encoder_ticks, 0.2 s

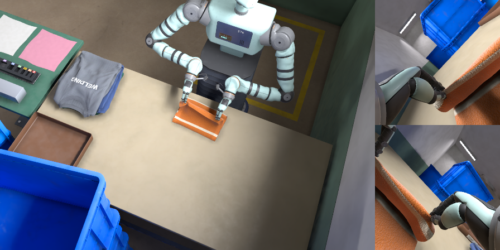R joints 24 45 -64 133 4 -101 111, 389 -135 903, 46 0 -89, 89 -1 46, 0, tips 13 36 103, 18 42 105, 4 33 102. L joints 28 31 -64 123 5 -103 108, 412 68 896, 46 -1 -89, -89 0 -46, 0, tips 13 -31 105, 18 -43 106, 5 -42 105. Torso joints 301. Base. Camera 1431 209 2671, -45 -14 -88, -37 93 5
2323,2557,1323,3557,2097,904,3311,0,13,36,103,18,42,105,4,33,102,2367,2400,1322,3442,2101,881,3273,0,13,-31,105,18,-43,106,5,-42,105,301,0,0,2048

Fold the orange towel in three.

2293,2561,1276,3537,1991,937,3346,0,16,59,90,14,20,94,4,30,100,2344,2404,1282,3428,2020,903,3307,0,16,-62,88,15,-22,95,4,-33,100,301,0,0,2048
